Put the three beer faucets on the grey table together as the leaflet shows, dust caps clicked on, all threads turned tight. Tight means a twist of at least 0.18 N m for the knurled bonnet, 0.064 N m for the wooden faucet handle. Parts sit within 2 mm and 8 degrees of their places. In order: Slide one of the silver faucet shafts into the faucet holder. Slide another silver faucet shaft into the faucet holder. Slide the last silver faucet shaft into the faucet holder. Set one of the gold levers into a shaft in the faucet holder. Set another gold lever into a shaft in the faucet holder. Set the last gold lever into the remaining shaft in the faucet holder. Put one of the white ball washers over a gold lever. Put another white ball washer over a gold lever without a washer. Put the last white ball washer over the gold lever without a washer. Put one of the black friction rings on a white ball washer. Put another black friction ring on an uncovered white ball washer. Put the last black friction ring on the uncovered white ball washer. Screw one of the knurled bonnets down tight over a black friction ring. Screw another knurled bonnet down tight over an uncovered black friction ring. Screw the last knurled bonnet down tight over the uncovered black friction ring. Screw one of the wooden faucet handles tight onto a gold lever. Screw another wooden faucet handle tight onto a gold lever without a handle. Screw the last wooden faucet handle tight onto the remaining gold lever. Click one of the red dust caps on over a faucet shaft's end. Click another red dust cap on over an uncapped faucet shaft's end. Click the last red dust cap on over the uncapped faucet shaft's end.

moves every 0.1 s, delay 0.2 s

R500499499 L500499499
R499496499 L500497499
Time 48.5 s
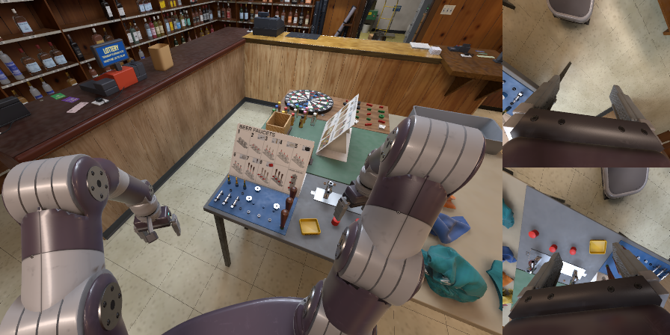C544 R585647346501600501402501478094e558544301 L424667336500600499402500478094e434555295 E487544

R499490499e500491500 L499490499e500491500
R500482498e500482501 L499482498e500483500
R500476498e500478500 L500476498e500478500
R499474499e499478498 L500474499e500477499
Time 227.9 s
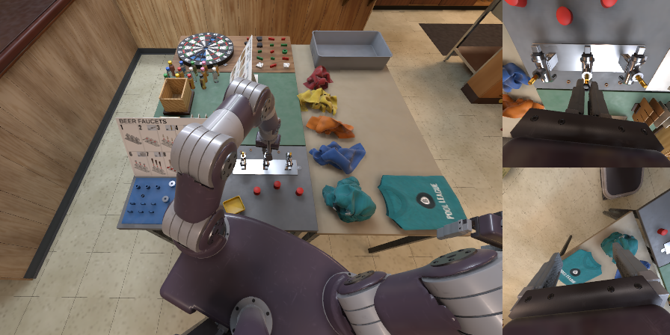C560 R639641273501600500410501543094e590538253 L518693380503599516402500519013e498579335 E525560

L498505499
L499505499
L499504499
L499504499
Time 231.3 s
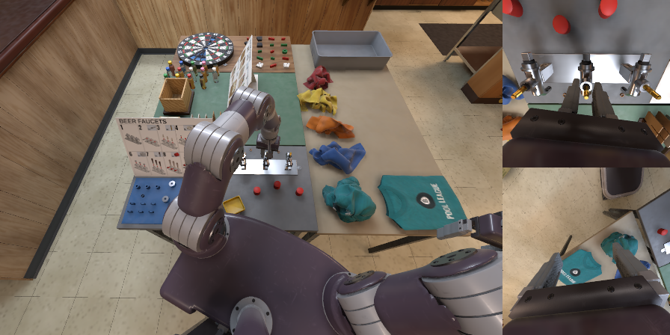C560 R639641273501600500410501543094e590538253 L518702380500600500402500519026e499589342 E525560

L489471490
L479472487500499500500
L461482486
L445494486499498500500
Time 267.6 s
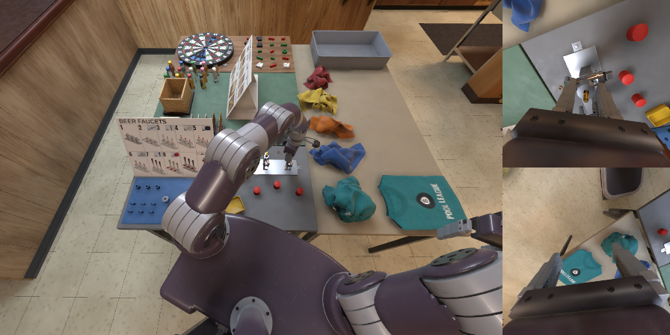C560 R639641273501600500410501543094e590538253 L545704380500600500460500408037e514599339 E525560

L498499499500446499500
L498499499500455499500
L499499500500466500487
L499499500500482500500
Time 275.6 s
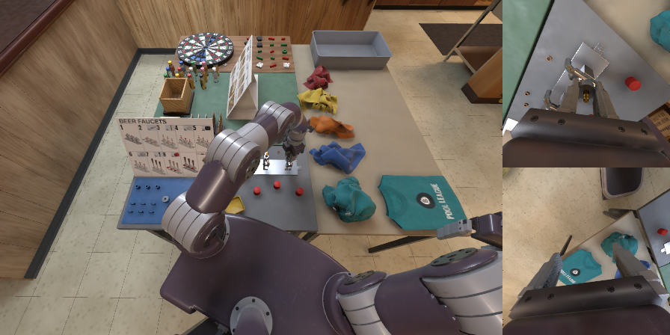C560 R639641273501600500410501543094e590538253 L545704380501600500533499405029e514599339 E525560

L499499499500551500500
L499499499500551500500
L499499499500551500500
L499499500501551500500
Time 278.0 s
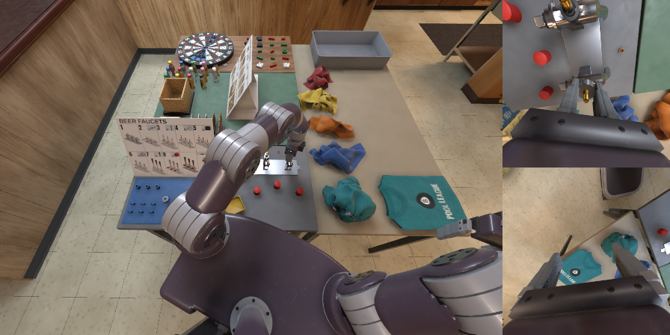C560 R639641273501600500410501543094e590538253 L545704380500600500541500591029e514600339 E525560

L500499499501523500500
L499499499500499500500
hold
hold
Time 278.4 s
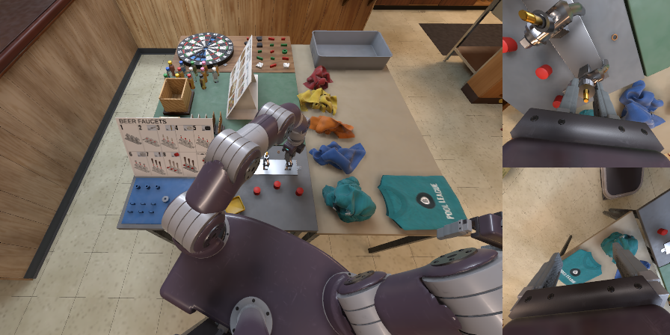C560 R639641273501600500410501543094e590538253 L545704380500600499570501572030e514600339 E525560

hold
hold
L499499500500509500500
L499499500500519500500
L499499500500523500500
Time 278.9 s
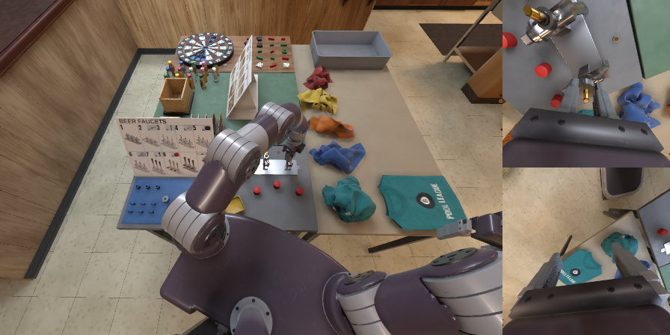C560 R639641273501600500410501543094e590538253 L545704380500600499563501578029e514600339 E525560

L499499500500523500500
L499499500500523500504
L499499500500521499500
L499499500500514499500
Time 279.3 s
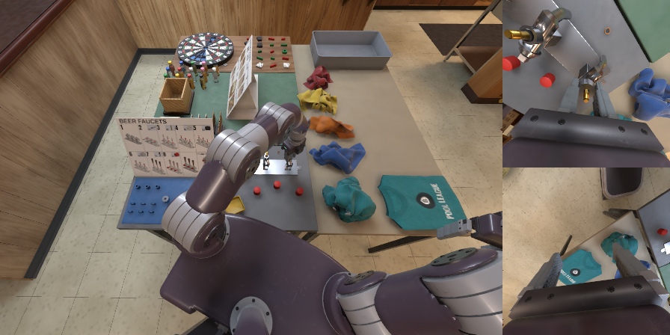C560 R639641273501600500410501543094e590538254 L545704380500600499584501555029e514600339 E525560

hold
hold
L499499500501501500500
hold
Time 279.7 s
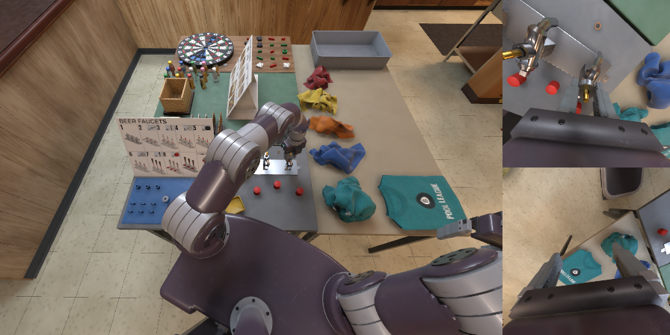C560 R639641273501600500410501543094e590538253 L545704380500600499593500537029e514600339 E525560

hold
L499499499500496500500
L499499499500491500500
L499499499500489500500
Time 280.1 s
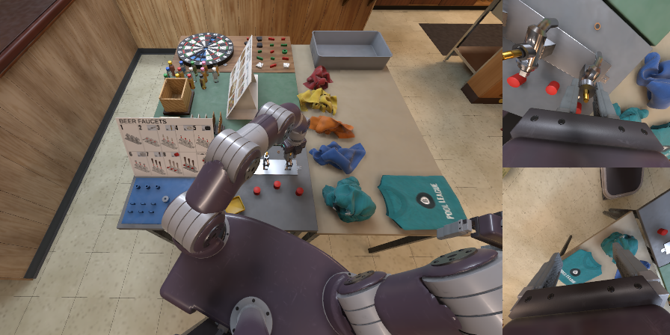C560 R639641273501600500410501543094e590538254 L545704380500600499593500537029e514600339 E525560

L499499499500489500500
L499499499500491500500
L499499499500494500500
L499499499500496500500
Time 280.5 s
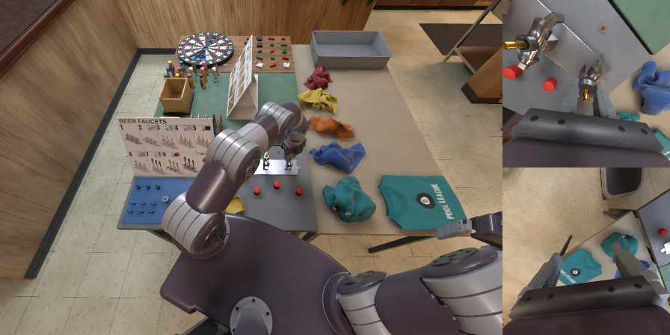C560 R639641273501600500410501543094e590538253 L545704380500600499587500550029e514599339 E525560

L499499499500496500500
L499499499500496500500
L499499499500496500500
L499499499500493500500
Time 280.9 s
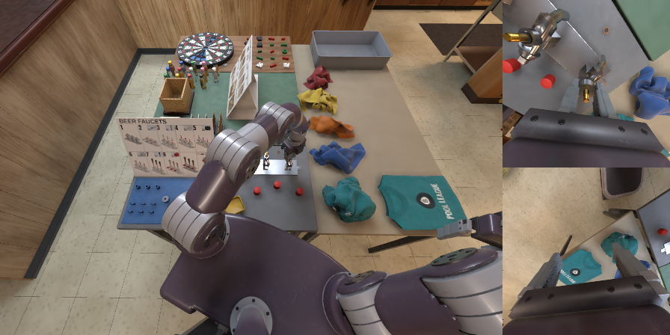C560 R639641273501600500410501543094e590538253 L545704380500600500583500556029e514599339 E525560

L499499499500490500500
L499499499500489500500
L499499499500489500500
L499499499500488500500
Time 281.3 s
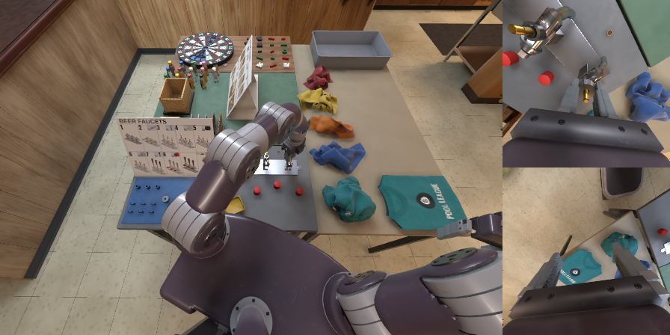C560 R639641273501600500410501543094e590538253 L545704380500600500576501565029e514599339 E525560

L499499499500488500500
L499499499500489500500
L499499499500489500500
L499499499500489500500
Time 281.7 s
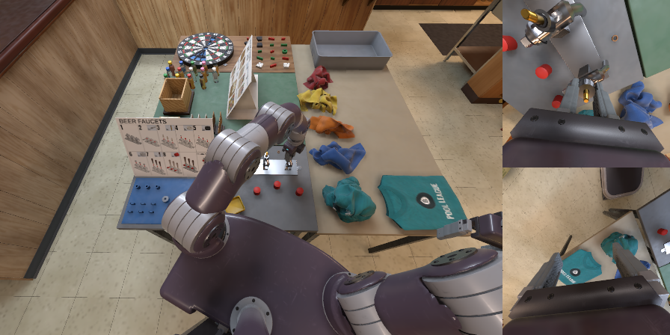C560 R639641273501600500410501543094e590538253 L545704380500600500563500577029e514599339 E525560

L499499499500489499500
hold
L499499499500498500500
hold
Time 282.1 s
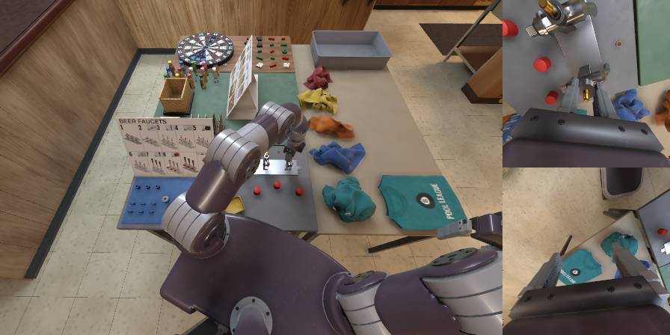C560 R639641273501600500410501543094e590538253 L545704380500600500550500587029e514599339 E525560

hold
L499499499500510500500
L499499499500519500500
L499499499500523500500
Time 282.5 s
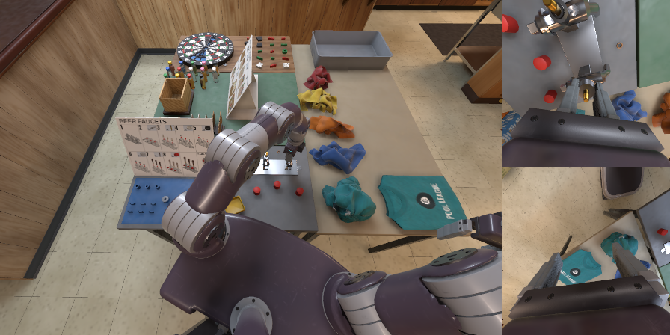C560 R639641273501600500410501543094e590538253 L545704380500600500550500587029e514599339 E525560

L499499499500523500500
L499499499500523500500
L499499499500523500500
L499499499500523500500
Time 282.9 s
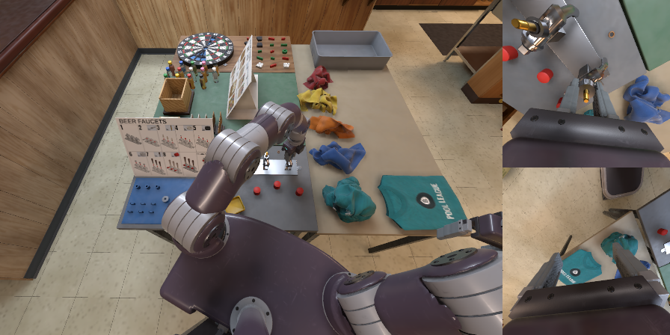C560 R639641273501600500410501543094e590538253 L545704380500600500576500565029e514599339 E525560

L499499499500522500500
L499499499500522500500
L499499499500522500500
L499499500500517500500
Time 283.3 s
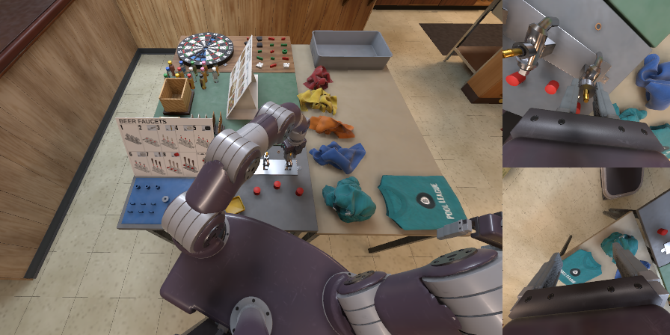C560 R639641273501600500410501543094e590538253 L545704380500600499594500535029e514599339 E525560

L499499500500511500500
L499499500500508499500
L499499500500508499500
L499499500500508500500
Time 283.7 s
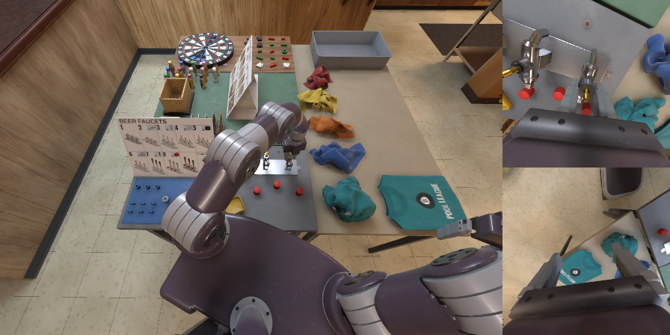C560 R639641273501600500410501543094e590538253 L545704380500600499599501513029e515600339 E525560

L499499500501507500500
hold
L499499499500502500500
L499499499500500500500
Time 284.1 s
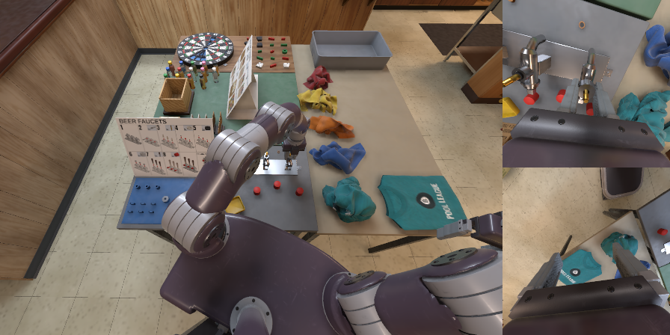C560 R639641273501600500410501543094e590538253 L545704380500600499600500503029e514600339 E525560

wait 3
L499499499500500500504
L499499499500504500500
L499499499500512500500
L499499500500520500500
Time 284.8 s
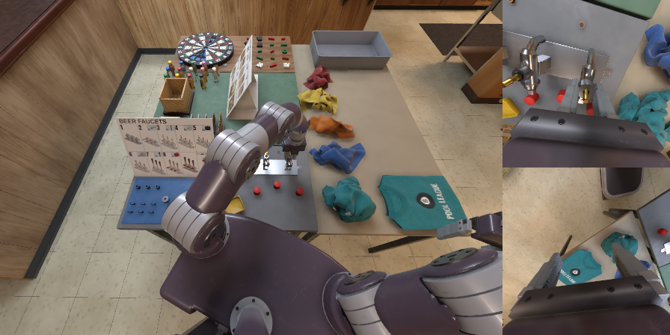C560 R639641273501600500410501543094e590538253 L545704380500600499600500503029e514599339 E525560

L499499500500523500500
L499499500500523499500
L499499499500523499500
L499499499500519500500
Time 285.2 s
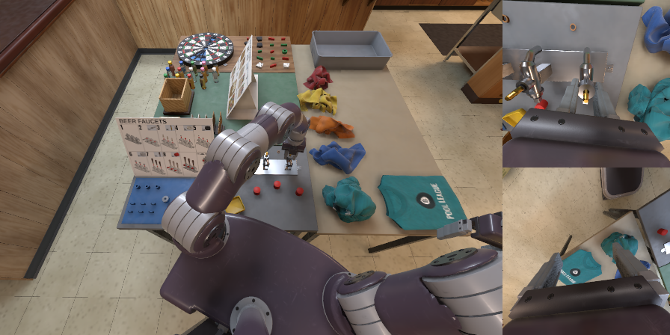C560 R639641273501600500410501543094e590538253 L545704380499600499598500479030e515600339 E525560

L499499499500509500504
hold
hold
L499499500500500500504
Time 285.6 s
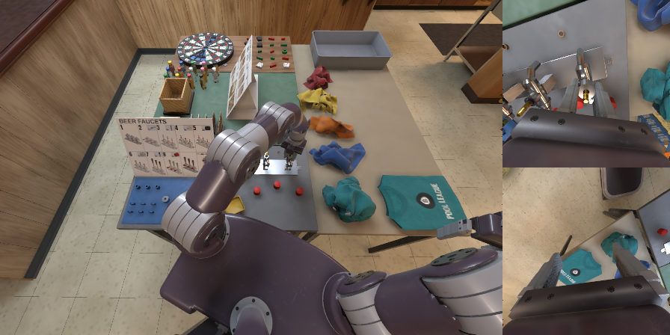C560 R639641273501600500410501543094e590538253 L545704380500600499589500455029e514600339 E525560

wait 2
L499499500500495500500
L499499500500490500500
L499499500500488500500
L499499500500489500500
L499499500500492500500
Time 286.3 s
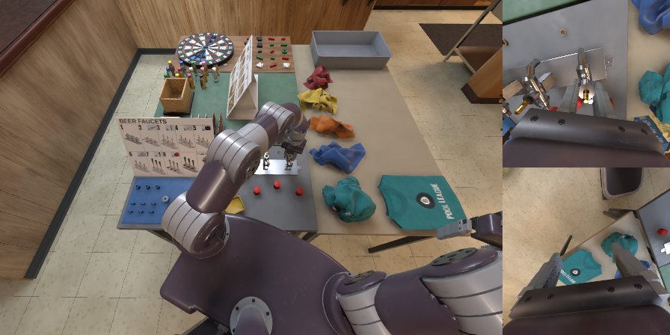C560 R639641273501600500410501543094e590538254 L545704380500600499592500461029e515600340 E525560

L499499500500494500500
L499499500500496500500
L499499500501496500500
L499499500501496500500
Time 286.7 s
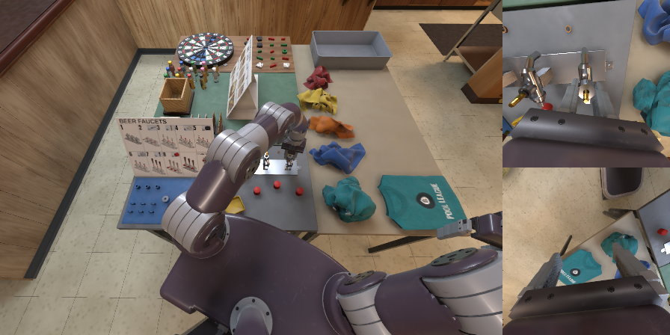C560 R639641273501600500410501543094e590538254 L545704380500600499596500474029e514600340 E525560

L499499500500495500500
L499499499500493500500
L499499500500490500500
L499499500500489500500
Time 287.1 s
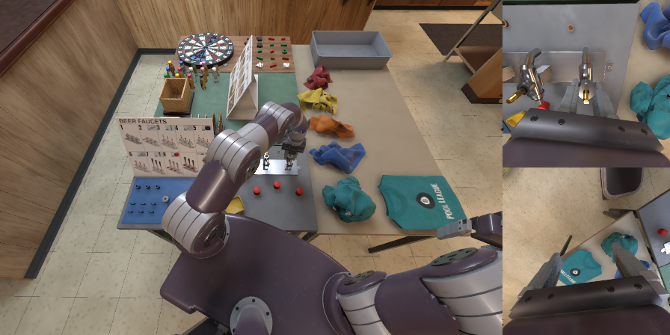C560 R639641273501600500410501543094e590538254 L545704380500600499598500480029e514600340 E525560

L499499500500489500500
L499499500500489500500
L499499500500488500500
L499499500500488500500
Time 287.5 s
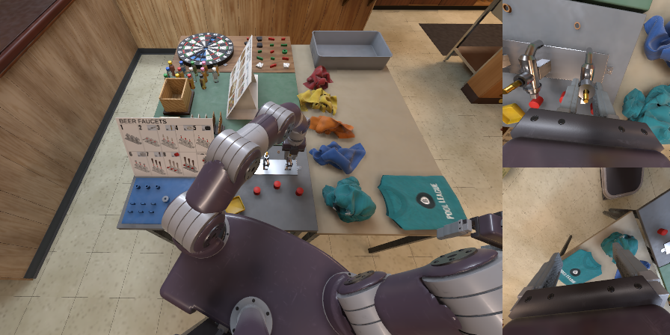C560 R639641273501600500410501543094e590538254 L545704380500600499600500495029e515600340 E525560

L499499500500489500500
L499499500500489500500
L499499500500490500500
L499499500500493500500
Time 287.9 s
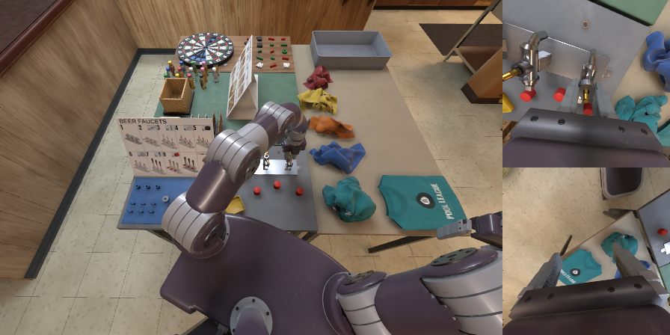C560 R639641273501600500410501543094e590538254 L545704380500600499599500513029e515599340 E525560

hold
hold
hold
hold
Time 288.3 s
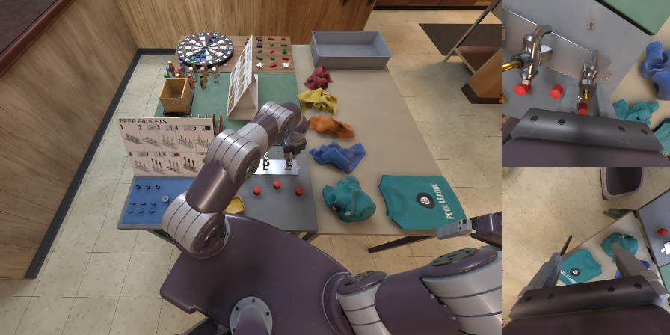C560 R639641273501600500410501543094e590538254 L545704380500600499597500523029e515599340 E525560

L499499500500497500500
L499499500500478500500
L499499500500457500500
L499499500500448500500
L499499499500446500500
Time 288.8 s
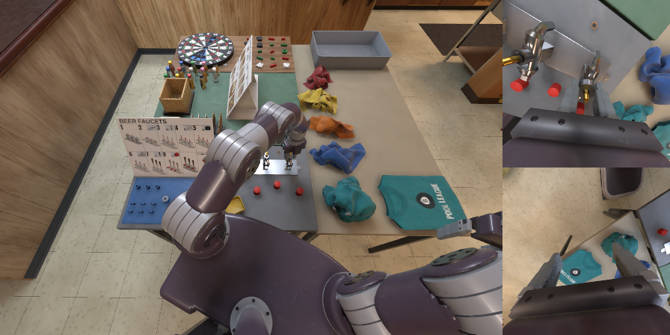C560 R639641273501600500410501543094e590538254 L545704380500600499593500537029e514599340 E525560

L499499499500445500500
L499499500500446500500
L499499500500446500500
L499499500500446500500
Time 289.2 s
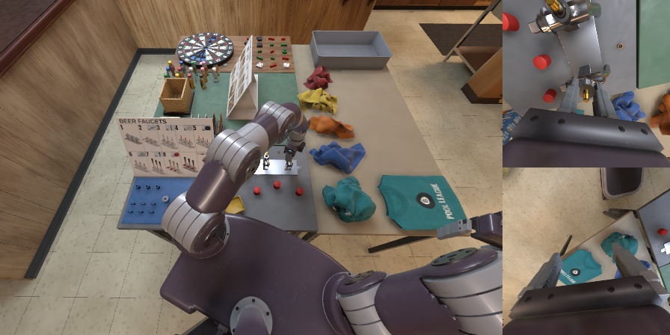C560 R639641273501600500410501543094e590538253 L545704380500600500537501593029e515599339 E525560

L499499500500447499500
L499499500500447499500
L499499500500446499500
L499499500500446499500
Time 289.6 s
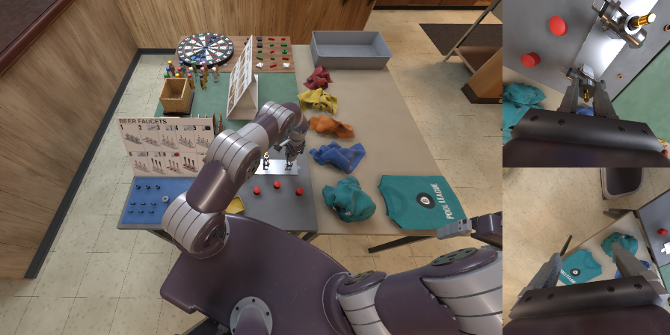C560 R639641273501600500410501543094e590538254 L545704380499600500456500590029e515599340 E525560

L499499500500447499500
L499499500500447499500
L499499500500446499500
L499499500500445499500
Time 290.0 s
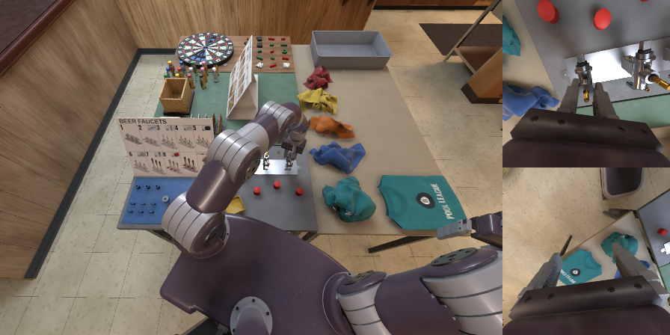C560 R639641273501600500410501543094e590538254 L545704380499600500404499529029e515599340 E525560

L499499500500446499500
L499499500500446499500
L499499500500445499500
L499499500500446499500
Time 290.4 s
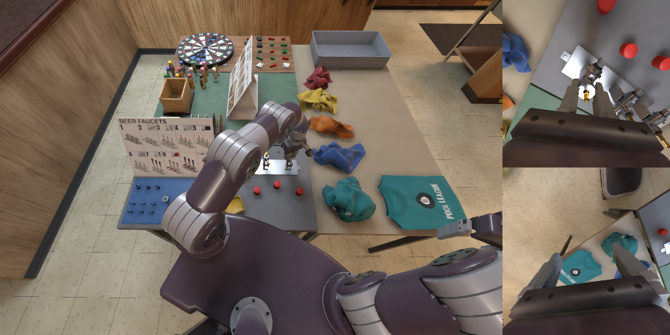C560 R639641273501600500410501543094e590538254 L545704380499600499413499450029e515599340 E525560

L499499500500447499500
L499499500501446500500
L499499500500446500500
L499499500500447500500
